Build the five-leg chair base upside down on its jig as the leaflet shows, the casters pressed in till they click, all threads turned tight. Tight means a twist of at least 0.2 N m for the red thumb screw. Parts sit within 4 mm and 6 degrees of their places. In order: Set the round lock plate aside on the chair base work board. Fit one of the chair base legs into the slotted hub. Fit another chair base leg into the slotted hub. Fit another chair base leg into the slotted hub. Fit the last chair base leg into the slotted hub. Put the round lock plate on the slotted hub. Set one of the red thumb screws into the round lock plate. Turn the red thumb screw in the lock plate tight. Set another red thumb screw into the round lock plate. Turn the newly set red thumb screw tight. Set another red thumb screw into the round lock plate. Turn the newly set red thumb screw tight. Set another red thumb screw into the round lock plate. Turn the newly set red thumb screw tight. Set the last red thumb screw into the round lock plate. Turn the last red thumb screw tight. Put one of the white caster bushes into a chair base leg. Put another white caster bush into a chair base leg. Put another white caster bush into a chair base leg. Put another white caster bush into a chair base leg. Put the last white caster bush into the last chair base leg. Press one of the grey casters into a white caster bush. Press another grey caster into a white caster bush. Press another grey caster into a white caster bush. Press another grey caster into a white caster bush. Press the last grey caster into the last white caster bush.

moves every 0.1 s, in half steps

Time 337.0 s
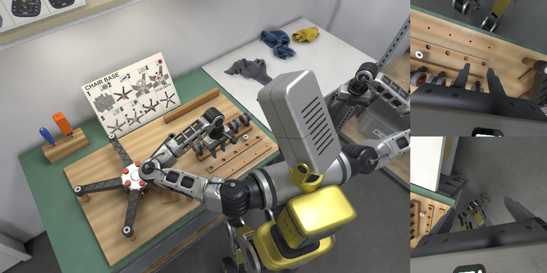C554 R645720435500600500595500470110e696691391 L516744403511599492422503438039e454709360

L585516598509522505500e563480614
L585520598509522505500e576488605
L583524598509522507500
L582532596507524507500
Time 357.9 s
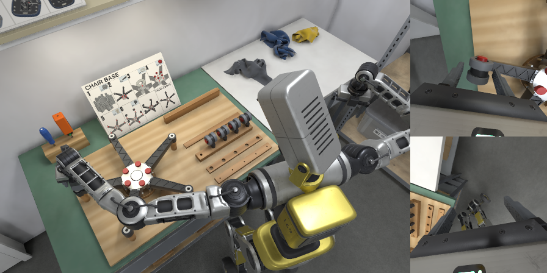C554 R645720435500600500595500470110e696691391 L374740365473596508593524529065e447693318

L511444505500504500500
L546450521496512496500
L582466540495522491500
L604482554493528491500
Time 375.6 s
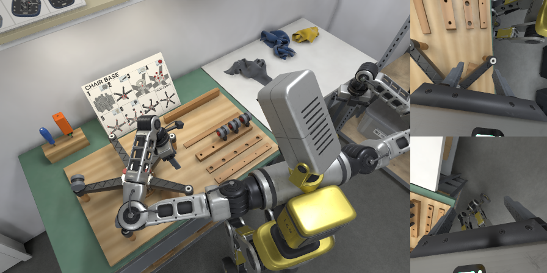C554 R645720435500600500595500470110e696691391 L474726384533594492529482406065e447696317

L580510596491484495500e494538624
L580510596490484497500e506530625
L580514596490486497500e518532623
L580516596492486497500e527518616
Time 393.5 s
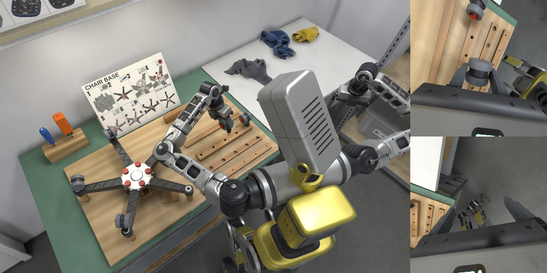C554 R645720435499600500595500470110e696691391 L521735430535594498568474432049e463707375

L430474391498478502500
L428482391498478502500
L428486391500478502500
L428492389500478502500
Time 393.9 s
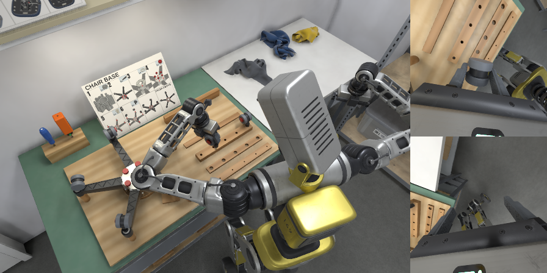C554 R645720435499600500595500470110e696691391 L507731410533594504578475443049e449704348

L428496389500476502500
L428500391500476500500
L431502395500478500500
L438506406500482500500
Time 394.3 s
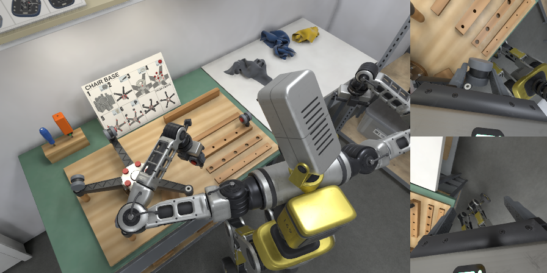C554 R645720435499600500595500470110e696691391 L490730383531594512588476459049e449692310

L445510419500484500500e555446371
L455512434500486498500e553464403
L468512450500488500500e546470433
L480514467e531478461
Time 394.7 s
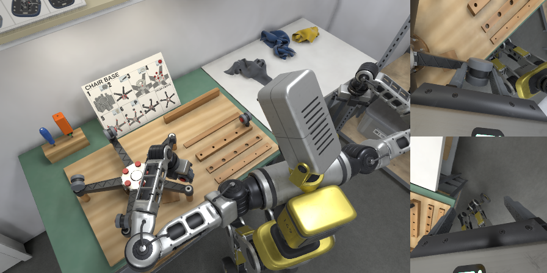C554 R645720435500600500595500470110e696691391 L480733368530594515592476469049e460682287

L488512483500498500500e516492480
L495508493
L498502500500498500500
hold
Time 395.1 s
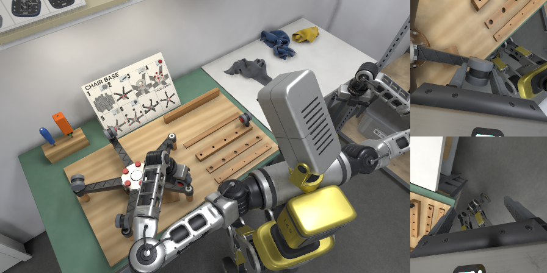C554 R645720435500600500595500470110e696691391 L478735366530594516592476470049e462681285

hold
L500502500
L500506500
L500510500
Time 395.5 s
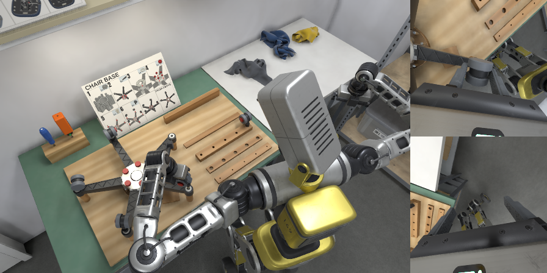C554 R645720435500600500595500470110e696691391 L478735366530594516592476470049e462681285

L500514498
L500518498
L500520500
L500518500
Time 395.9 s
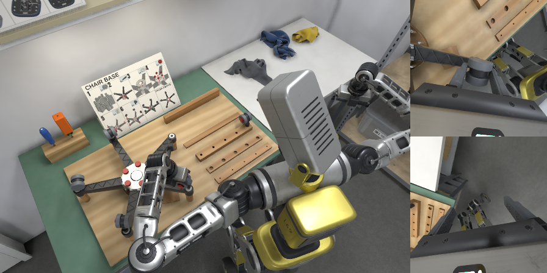C554 R645720435500600500595500470110e696691391 L478739366530594516592476470049e462681285

L500514500
L500514500
L502514502
L502516502
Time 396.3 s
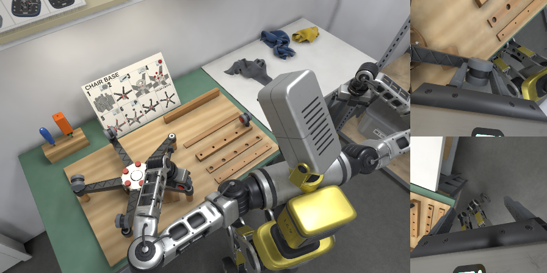C554 R645720435499600500595500470110e696691391 L478742366530594516592476470049e462680286

L502522502
L504522500
L504524500
hold
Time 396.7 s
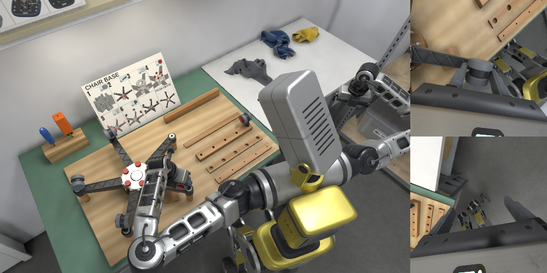C554 R645720435499600500595501470110e696691391 L478743366529594517593477470049e462680285

hold
L502512498
L500502498
L500496498
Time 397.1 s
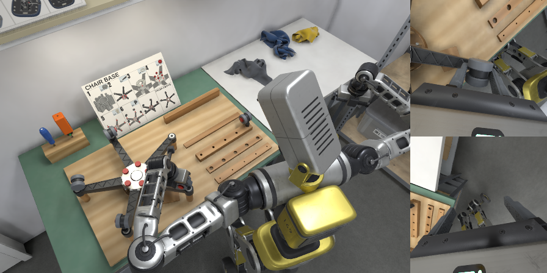C554 R645720435500600500595500470110e696692391 L478743366529594517592477470049e462680285

L500490498
L500488498
L500490496
hold
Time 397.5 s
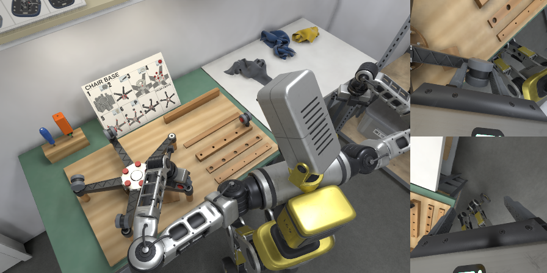C554 R645720435500600500595500470110e696691391 L478742366529594516592477470049e462680285

L502492498
hold
hold
L502492498
L502490498
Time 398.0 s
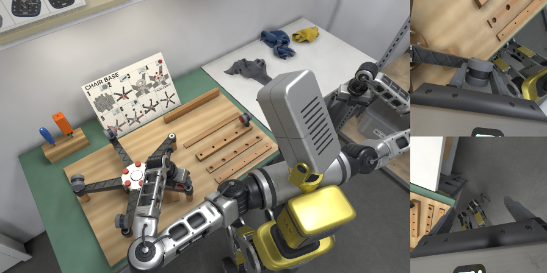C554 R645720435500600500595500470110e696691391 L478741366530594516592476470049e462680285

L502490498
L502490498
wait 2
L502490498
L502488498
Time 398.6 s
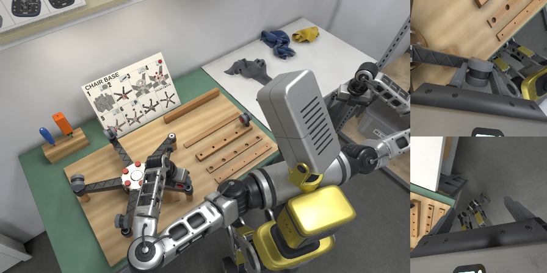C554 R645720435500600500595500470110e696691391 L478741366530594516592476470049e462680285

L502488500
L500494502
hold
hold
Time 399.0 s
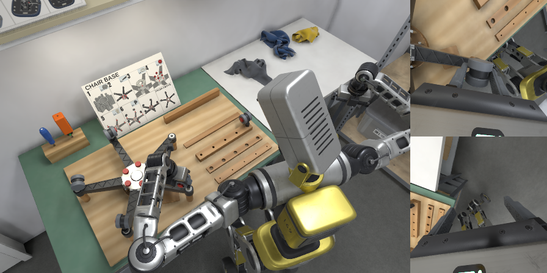C554 R645720435500600500595500470110e696691391 L478739366530594516592476470049e462680285

hold
L500494500
L500486500
L500482498
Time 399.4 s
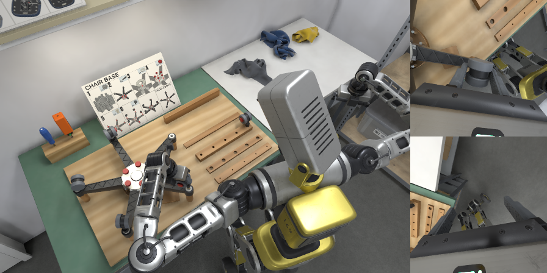C554 R645720435500600500595500470110e696691391 L478737366530594516592476470049e462680285

L500484498
hold
hold
hold
L500502500502500502500
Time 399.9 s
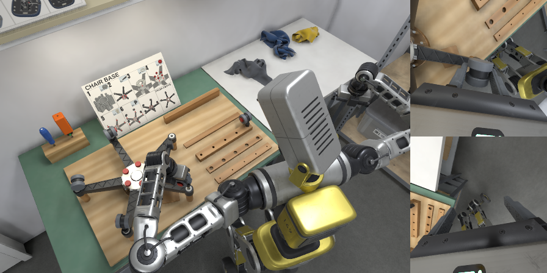C554 R645720435500600500595500470110e696691391 L478735365529594516592476470049e463680285

L500504500502500504500
L500508500502500504500
L502514498
L500520498502500502500
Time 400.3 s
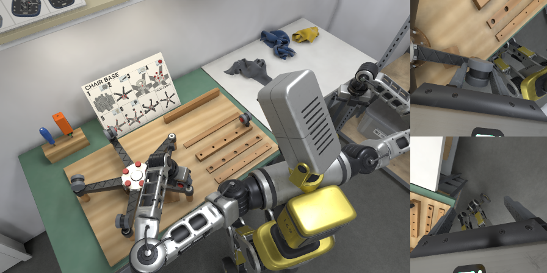C554 R645720435500600500595500470110e696691391 L478737365527595517593479470049e463680284

L500522500
L500518500
L500514500
L500514500
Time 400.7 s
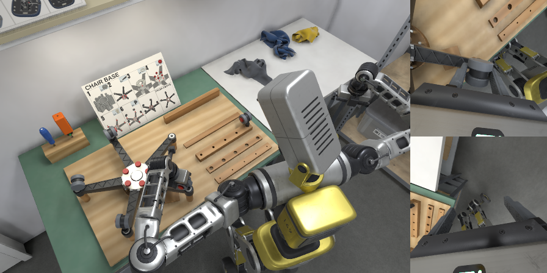C554 R645720435500600500595500470110e696691391 L478742365527595517593479470049e463679284

L502514500
L502516502
L504522502
L504524500
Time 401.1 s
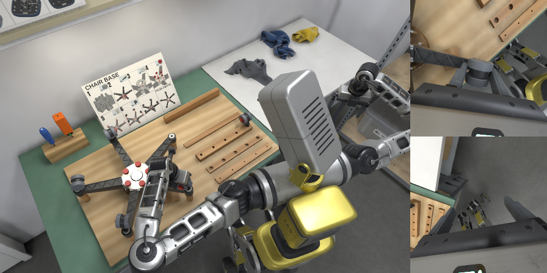C554 R645720435499600500595501470110e696691391 L478743366526595518593480470049e463679285

L504526500
hold
L504522498
L502510498e496510504
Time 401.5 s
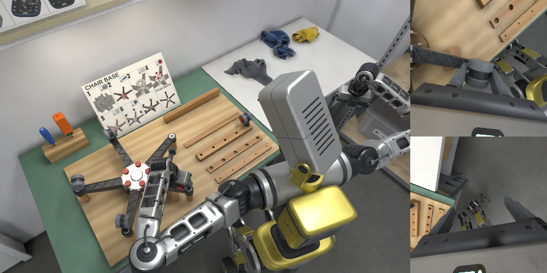C554 R645720435499600500595501470110e696691391 L478744366526595519593481470049e463679284

L500500496
L500494496
L500488498
L500488498
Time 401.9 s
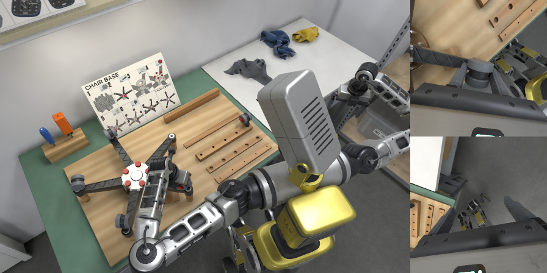C554 R645720435500600500595500470110e696691391 L478743365527595518593480469049e463680284

L500488498498500500500
L502488498
hold
hold
hold
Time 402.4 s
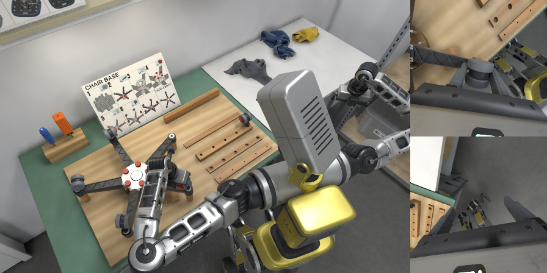C554 R645720435500600500595500470110e696691391 L478742365527595517593479469049e463680284

L502490496
L502488496
L502486498
hold
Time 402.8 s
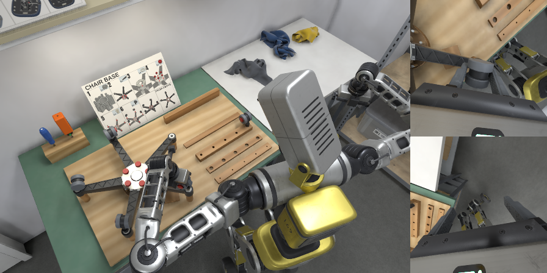C554 R645720435500600500595500470110e696691391 L478740365526595517593480470049e463680284

hold
hold
hold
L500492500
L500484500
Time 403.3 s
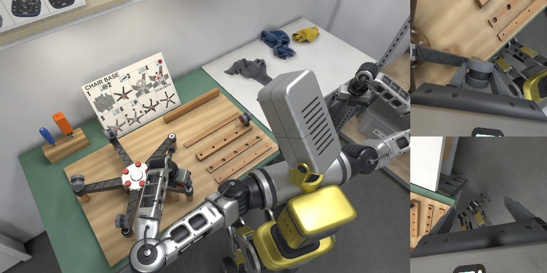C554 R645720435500600500595500470110e696691391 L478740365527595517593480470049e463680284

L500480500
L500482500
L500490500
L500496500
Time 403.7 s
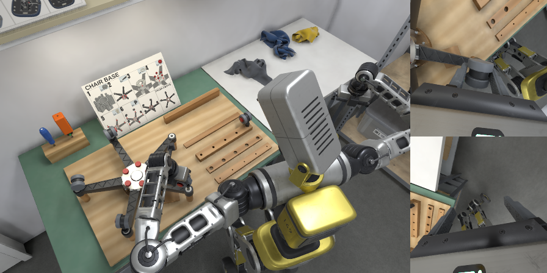C554 R645720435500600500595500470110e696691391 L478736365526595517593480470049e464680283

hold
hold
L500502500500500502500
L500506500502500504500
L502510500
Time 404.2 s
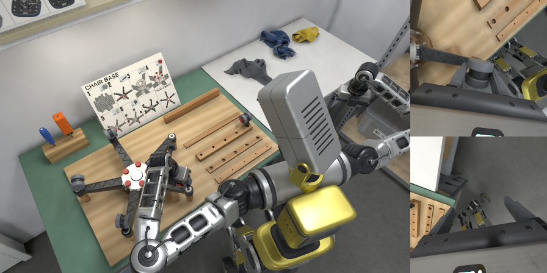C554 R645720435500600500595500470110e696691391 L478737365525595517593481470049e464680283

L502514498502500502500
L500520500
L500522500
L500518500
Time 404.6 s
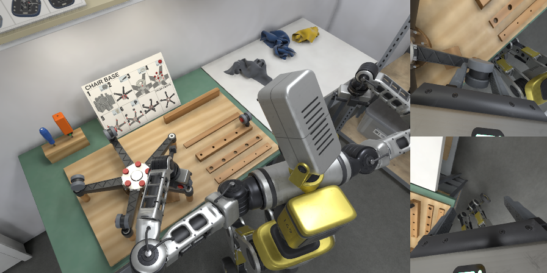C554 R645720435500600500595500470110e696691391 L478740365524595518594482469049e464680283

L500514500
L500514500
L502514500
L502516500
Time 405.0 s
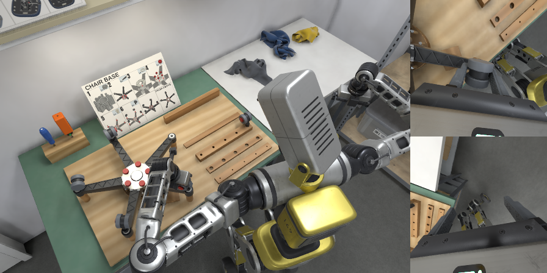C554 R645720435500600500595500470110e696691391 L478743365524595519594482469049e464679284

L504524502
L504528502
L504530500
L502528500
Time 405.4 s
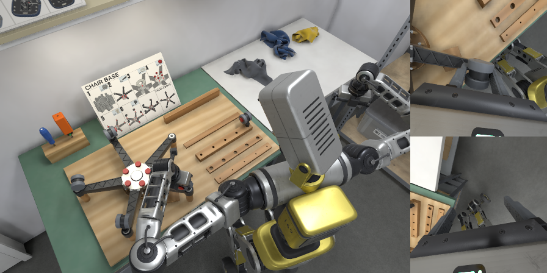C554 R645720435499600500595501470110e696691391 L479745365524595519594483470049e463679284

L500522500
L500510498
L498498498
L498492498
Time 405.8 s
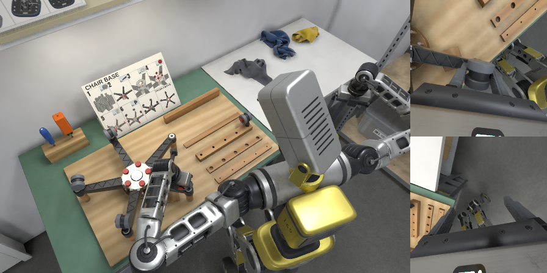C554 R645720435500600500595500470110e696691391 L479745365524595519594483469049e463679284

L498486498
L498486498
L500486498
hold
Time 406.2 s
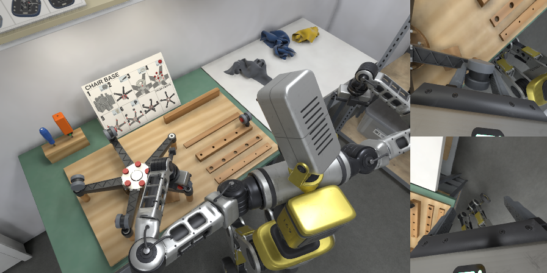C554 R645720435500600500595500470110e696691391 L478744365526595518593481469049e463680284

L502490498
L502490498
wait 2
L502490498
L502488498
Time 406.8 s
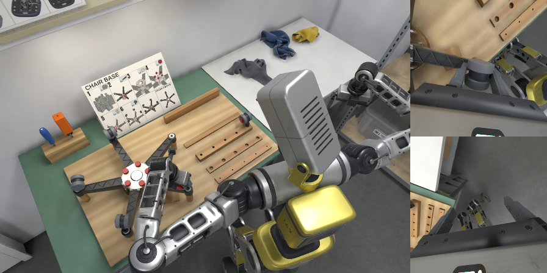C554 R645720435500600500595500470110e696691391 L478743365526595518593481469049e463679284

L502486498
L500492500
hold
hold
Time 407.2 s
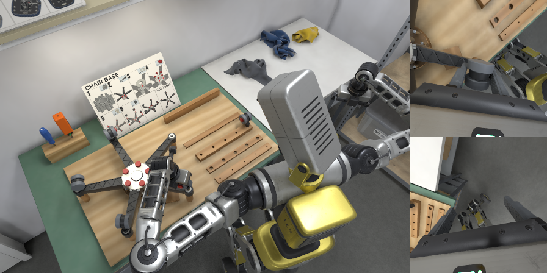C554 R645720435500600500595500470110e696691391 L478741365524595518594482469049e464679283

hold
L500492500
L500486500
L500484498
